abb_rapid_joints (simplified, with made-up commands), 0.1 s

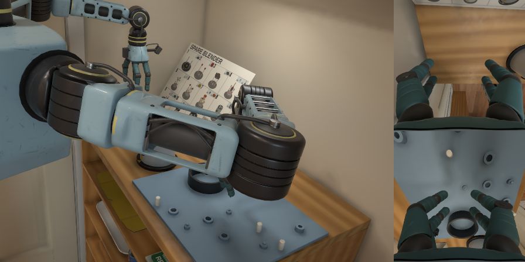R joints 77 71 -85 110 -96 85 63, 438 -317 89, -1 1 -100, -91 41 1, 40, tips 18 -28 131, 19 28 131, -19 28 131, -19 -28 131. L joints 105 33 -112 68 -73 82 -77, 584 233 161, 0 0 -100, -31 -95 1, 91, tips 18 53 131, 19 -54 131, -19 -53 131, -19 53 131. Torso joints 756. Base. Camera -208 -672 577, 71 55 -44, 65 -75 10
T_ROB_R: MoveAbsJ [77.5,71.1,-85.2,110.0,-95.8,84.9,62.9], v10, fine, tool0;
T_ROB_R: g_MoveTo 39.6;
T_ROB_R: Set_thumb [18.1,-27.8,130.7];
T_ROB_R: Set_index [18.6,28.0,131.3];
T_ROB_R: Set_middle [-18.6,27.8,130.9];
T_ROB_R: Set_ring [-18.6,-27.6,131.1];
T_ROB_L: MoveAbsJ [104.8,33.5,-112.2,67.7,-73.0,82.0,-77.4], v10, fine, tool0;
T_ROB_L: g_MoveTo 90.8;
T_ROB_L: Set_thumb [18.3,53.3,131.1];
T_ROB_L: Set_index [18.6,-53.6,131.5];
T_ROB_L: Set_middle [-18.6,-53.0,131.2];
T_ROB_L: Set_ring [-18.6,53.2,131.2];
Set_torso [756.2];
Set_base [0.0,0.0,0.0];

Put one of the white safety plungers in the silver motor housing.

T_ROB_R: MoveAbsJ [76.1,77.5,-87.2,107.5,-96.2,80.7,51.9], v300, fine, tool0;
T_ROB_R: g_MoveTo 40.1;
T_ROB_R: Set_index [18.6,28.3,131.4];
T_ROB_R: Set_middle [-18.6,27.8,131.0];
T_ROB_R: Set_ring [-18.6,-28.0,131.2];
T_ROB_L: MoveAbsJ [104.6,33.4,-112.3,67.6,-73.1,81.8,-77.4], v10, fine, tool0;
T_ROB_L: g_MoveTo 90.9;
T_ROB_L: Set_index [18.6,-53.6,131.4];
T_ROB_L: Set_middle [-18.6,-52.7,131.6];
T_ROB_L: Set_ring [-18.6,52.9,131.5];
Set_torso [758.1];
Set_base [0.1,0.0,0.0];
